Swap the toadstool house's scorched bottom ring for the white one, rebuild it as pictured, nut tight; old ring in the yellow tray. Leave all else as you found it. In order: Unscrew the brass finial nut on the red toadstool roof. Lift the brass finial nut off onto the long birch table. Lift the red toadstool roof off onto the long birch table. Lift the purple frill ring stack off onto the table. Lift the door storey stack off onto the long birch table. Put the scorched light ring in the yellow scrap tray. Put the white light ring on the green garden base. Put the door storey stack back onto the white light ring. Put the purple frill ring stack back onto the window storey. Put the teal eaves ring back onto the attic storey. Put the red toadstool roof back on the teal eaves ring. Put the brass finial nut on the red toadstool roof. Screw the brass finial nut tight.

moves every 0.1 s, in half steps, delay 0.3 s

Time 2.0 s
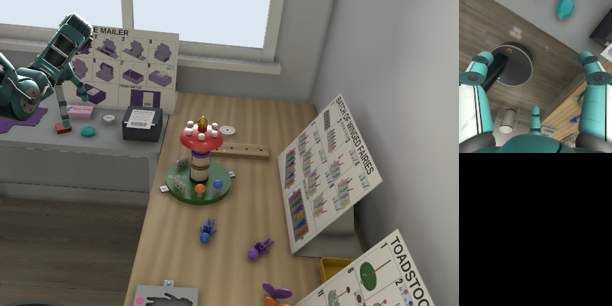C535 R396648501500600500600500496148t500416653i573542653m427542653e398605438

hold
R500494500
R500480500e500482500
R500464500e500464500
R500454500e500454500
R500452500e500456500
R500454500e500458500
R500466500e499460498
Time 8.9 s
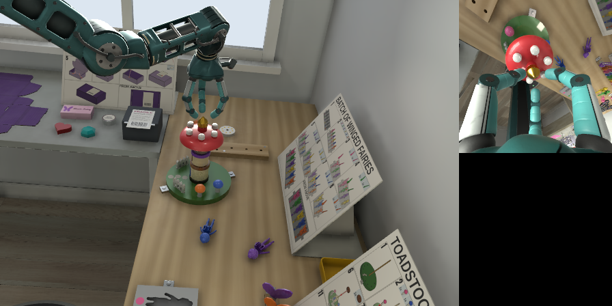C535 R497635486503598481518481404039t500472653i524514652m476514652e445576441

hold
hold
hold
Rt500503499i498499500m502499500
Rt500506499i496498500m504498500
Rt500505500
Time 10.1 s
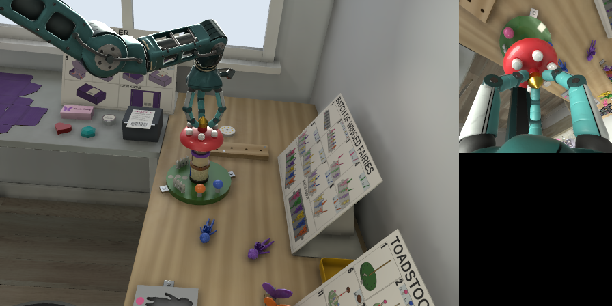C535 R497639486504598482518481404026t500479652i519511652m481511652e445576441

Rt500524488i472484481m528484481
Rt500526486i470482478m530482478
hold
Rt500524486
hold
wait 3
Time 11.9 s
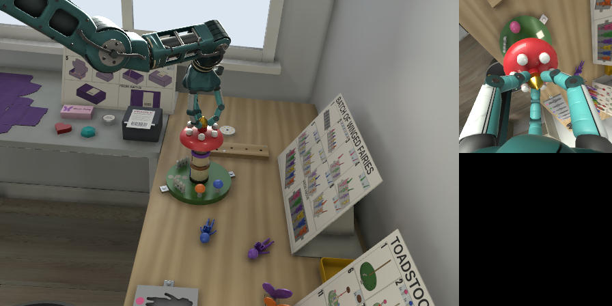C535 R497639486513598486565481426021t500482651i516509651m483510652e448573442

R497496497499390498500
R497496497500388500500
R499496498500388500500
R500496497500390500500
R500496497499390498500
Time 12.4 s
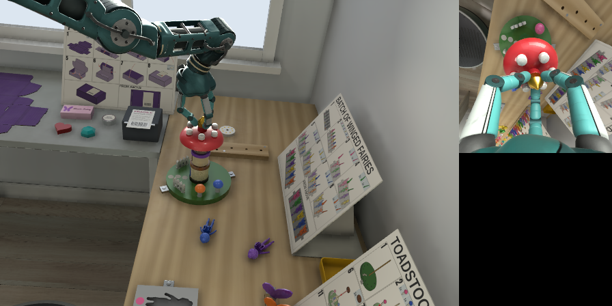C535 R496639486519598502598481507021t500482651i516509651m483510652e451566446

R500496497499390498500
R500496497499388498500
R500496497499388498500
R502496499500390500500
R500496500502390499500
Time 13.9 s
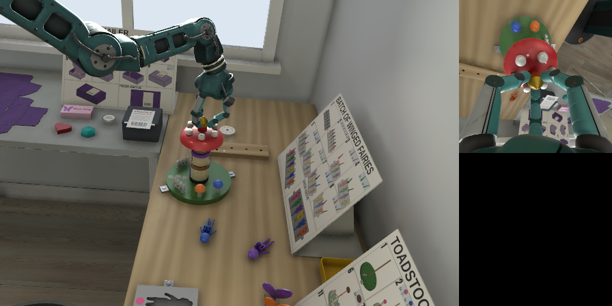C535 R497639486481598496402481489021t500481651i516509651m483510652e440578443

R499496498503488500500
hold
hold
R499498498500500500500
hold
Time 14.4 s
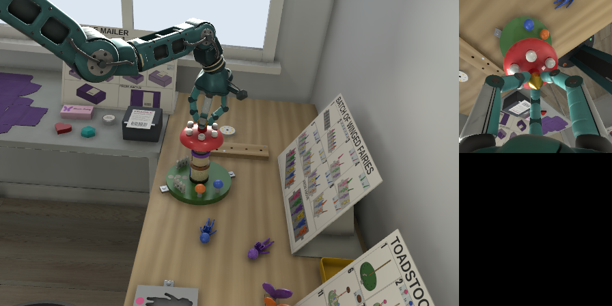C535 R497639486483598492410482460021t500481651i516509651m483510652e440580441

hold
hold
R500500497500500500500
hold
Rt500523487m530482477
hold
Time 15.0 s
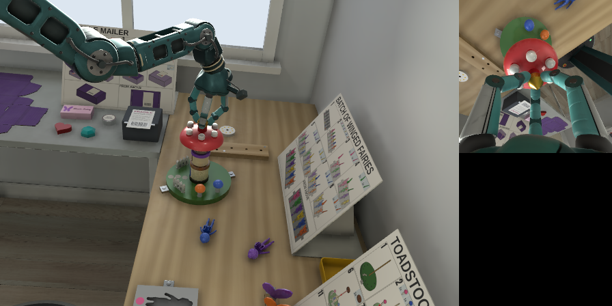C535 R497639486484598491410482460021t500482651i516509651m483510652e440580441

Rt500522488i472484480m529483479
R500498497501502502500t500511495i485492492m515491492
R500496497503504503500t500499500i499500500m500500501
R499494498503518503500i501500500m499500500
R499492498503538503500t500499500i501501500m499500500
R497494500501566502500t500499499i501501499m499500499
R496498498501594502500t500498499i502501499m498501499
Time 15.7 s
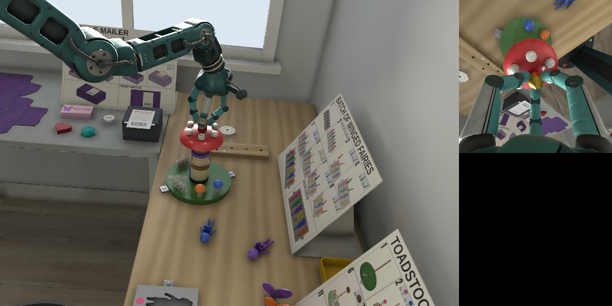C535 R497639486484598492410482461025t500479652i517510652m482511653e440580441

R496500498500608500500t500494500i505503500m495503499
R499500498500612500500t500493501i505503501
R500500500500612500500t500496501m497502501
R500500500500612500500i502501501
R499500498498612501500
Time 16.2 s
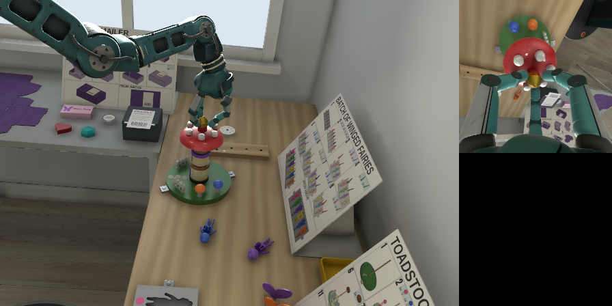C535 R497638486482598507408481534034t500474652i521512652m478513652e441576445

R499500498498614501500
R499498498500614500500
R497498500500612500500
R497498500501612502500
R498500501501612502500
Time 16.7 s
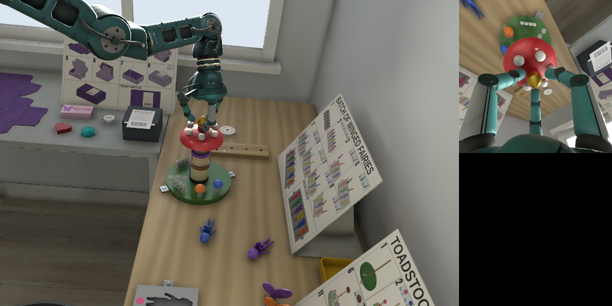C535 R497638486497598519485481597039t500472652i524514653m476514653e447568449

R498500501500614500500
R500498500500614500500
R499500498501612502500
R500500500501612502500
R501500502501612502500
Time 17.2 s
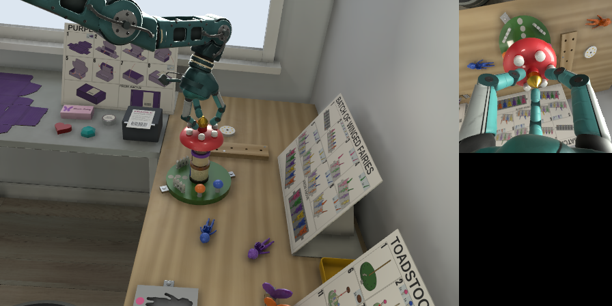C535 R496638486514598513570481569039t500472652i524514653m476514653e451562450

R501500502501614502500
R500500500501614502500
R501500502500612500500
R501500502500612500500
R501500502502612499500
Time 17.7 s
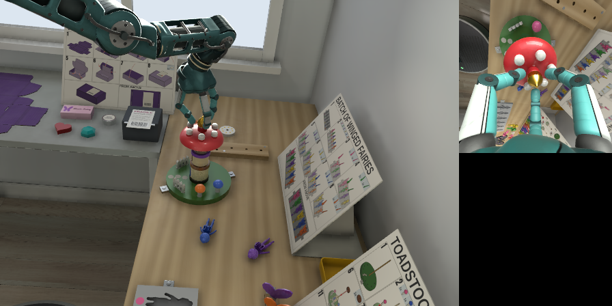C535 R496638486517598493591481464039t500472652i524514653m476514653e450569444

R502500499502612499500
R502500499500612500500
R501502502500598500500
R501504502502576499500
R500506500502546499500
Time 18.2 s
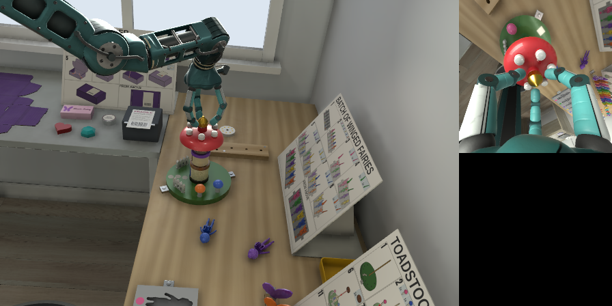C535 R497638486505598481524481405039t500472652i524514653m476514653e445576441

R500504500500518500500
hold
R500498500500500500500
hold
hold
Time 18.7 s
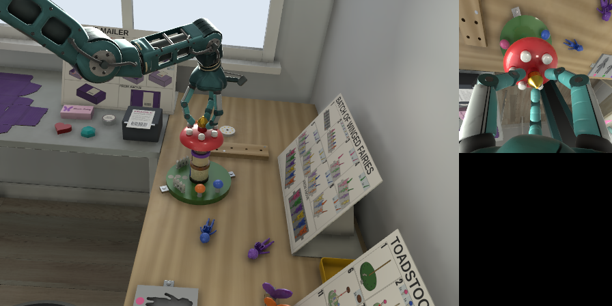C535 R497639486494598482468481407039t500472652i524514653m476514653e442579440

hold
hold
R499502498
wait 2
R500500500i499499500m501499500
Rt500505500i495497500m505497500
hold
Rt500505500i495497500m505497500
Rt500505500i495497500m505497500
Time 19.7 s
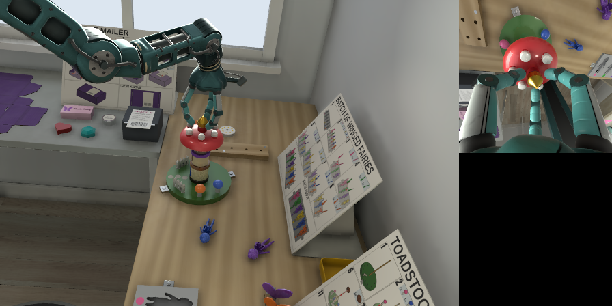C535 R497639486494598482468481407038t500472652i523513653m476514653e442579440

Rt500505500i495497500m505497500
Rt500499500i499500500m505497500
Rt500507497i490494495m509495495
Rt500517492i478487487m520488487
Rt500521490i475485484m523487484
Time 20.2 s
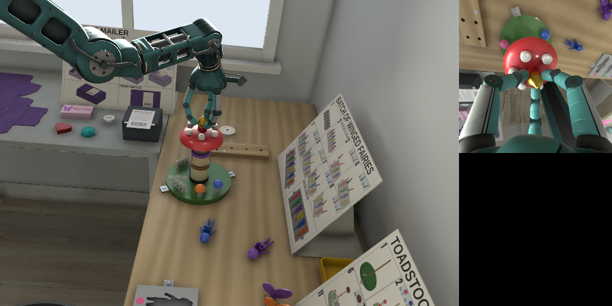C535 R497639486494598482468481407026t500477653i518511654m483510654e442579440

hold
R500500500500486500500t500519491m522487486
R500498500500462500500
R500498500499434498500
R498500501499408498500
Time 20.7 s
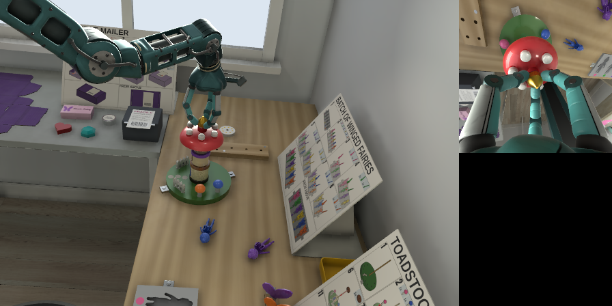C535 R496639486494598482471481406022t500479652i517510653m485509652e442579440

R497500500500392500500t500520490i475485483m523487485
R497498500498386501500t500523488i472483480m525485482
R497498500498386501500t500525487i469481477m528484480
R497498500498388501500t500526485i468480475m529483478
R497498500498388501500t500526486i468480475
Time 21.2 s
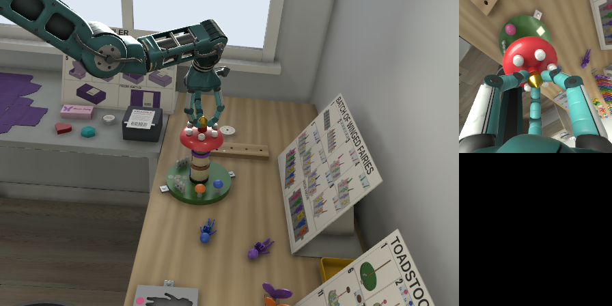C535 R496639486509598483541481411022t500479652i517510653m485509652e445576441

R497498500498386501500i468480475
R497498500498386501500
R497498500500386500500
R497498500499386498500t500525486i468480475
R496498498499386498500i468480475
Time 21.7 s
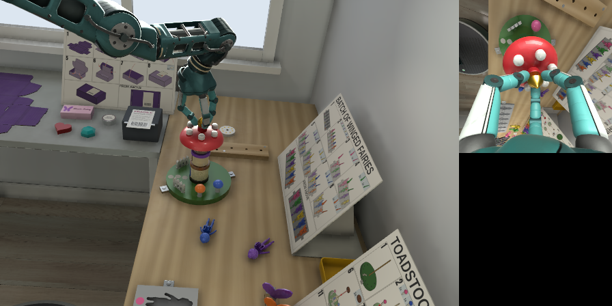C535 R497639486519598499598481492022t500480652i517510653m485509652e451567445

R496498498497386500500i468480475
R499498498496386498500i468480475
R499498498499386498500i468480475
R497498497500386497500i468480475
R497498497500386497500i468480475
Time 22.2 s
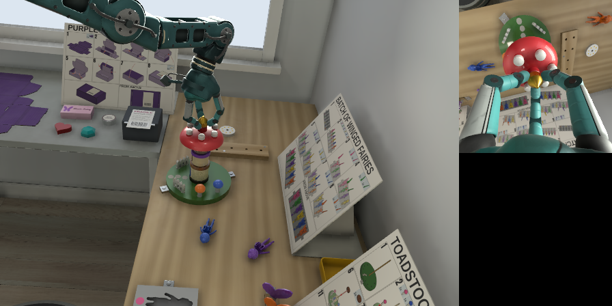C535 R497639486508598517547481586022t500480652i517510653m485509652e451562450

R499498498499386498500i468479475
R499498498499386498500i468479475
R499498498500386497500i468479475
R499498498502386496500i468479475
R499498498502388496500i469480475
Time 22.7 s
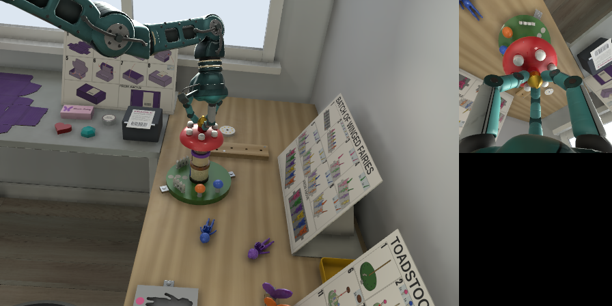C535 R497639486488598516449480583022t500479652i517510653m485509652e445570448

R499498498502388499500i469480475
R499498498502386499500i469480475
R502498499502400499500i469480476m529483479
R502498499502424499500i469479476
R502498499502454499500i469479476
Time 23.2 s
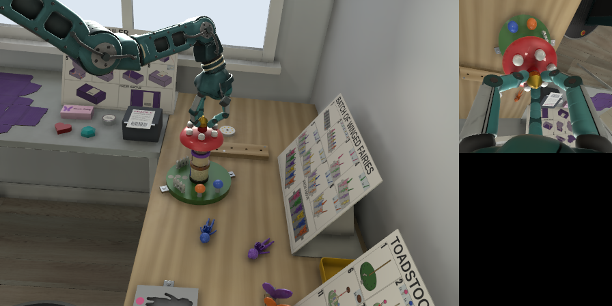C535 R497639486480598500402480507022t500479652i516509652m485509652e441577444

R502498499502480499500i469479475
Ri469479475
Ri469479475
Rt500525487i470480477m527484480
Rt500512495i485489491m514492492
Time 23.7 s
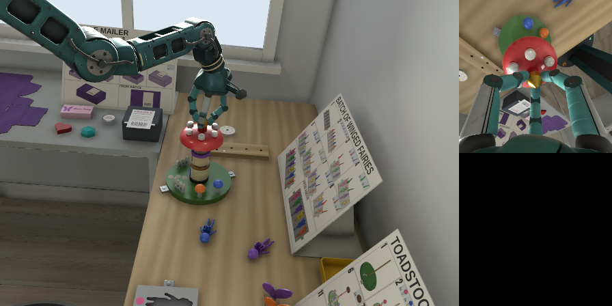C535 R496639486483598491410481460022t500479652i516509652m485509652e440580441

R503498497500502500500t500499500i499500500m501500500
R503498497500516500500i501500500m499500500
R503496497501538502500t500499500i501501500m499500500
R500496497501566502500t500499499i501501499m500500499
R500498497500592500500t500497500i502501500m499501499
R499500498500606500500t500494500i506504500m494504499
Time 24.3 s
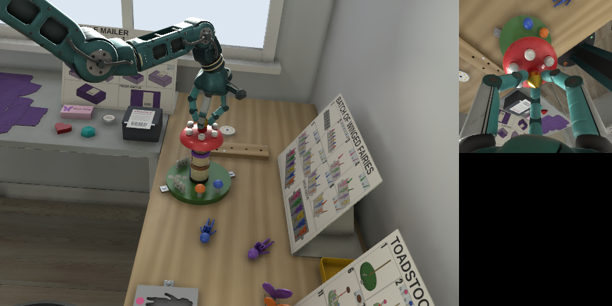C535 R497639486483598493407481468026t500477652i518510653m482510653e440579442

R499500498500612500500m493504499
R499500498500614500500t500498501
R499500498498612501500t500501501m498501501
R499500498498612501500t500501500m500500501
R500498500500612500500
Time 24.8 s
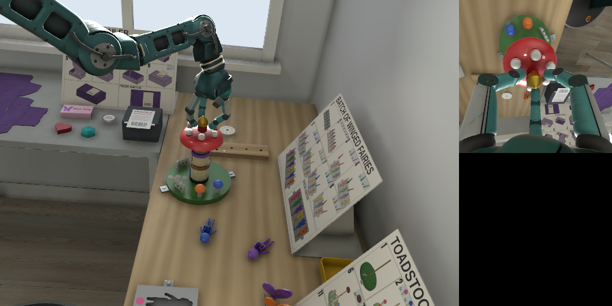C535 R496638486484598511417481553039t500471652i523513653m476514652e442575446

R500498500500612500500
R497500500500612500500
R497500500500614500500
R497500500501614502500
R500498500501612502500
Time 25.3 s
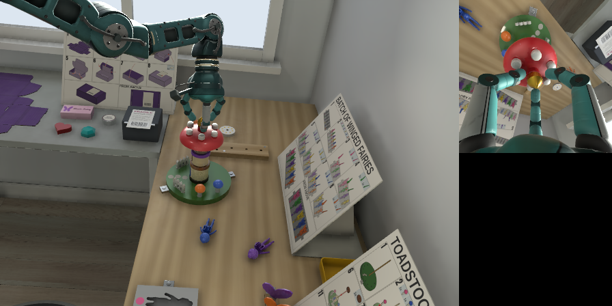C535 R497638486501598519505481598040t500472652i524514653m475514653e448566450

R500498500501612502500
R500498500501614502500
R498500501501612502500
R500500503501612502500
R501500502501614502500
